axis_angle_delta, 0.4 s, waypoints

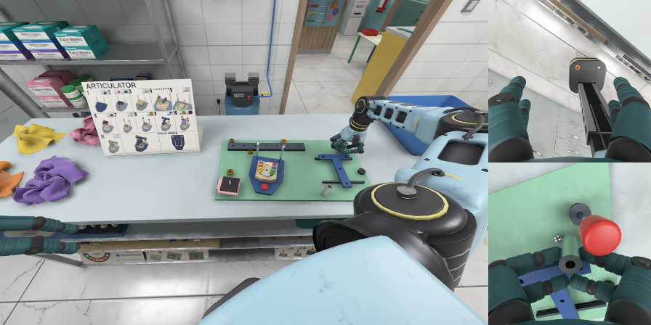R 314 -680 35, -2 0 -100, -75 -66 1, 14, tips 19 -14 109, 19 16 109, -19 7 105, -19 -8 105. L 350 215 275, 0 0 -100, 0 -100 0, 112, tips 19 66 131, 19 -66 131, -19 -66 131, -19 66 131. Base. Head -33 50. Camera 117 -44 574, 54 -35 -76, -55 -84 0

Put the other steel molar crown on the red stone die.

right position: 1.7 0.8 0.0; gripper: 0.0; thumb: 0.0 0.5 -0.3; index: 0.0 -0.8 -0.5; middle: 0.0 0.0 0.0; ring: 0.0 0.0 0.0
left position: 0.0 0.0 0.0; rotation: -0.66 -0.75 -0.01 0.1
base: 0.0 0.0 0.0
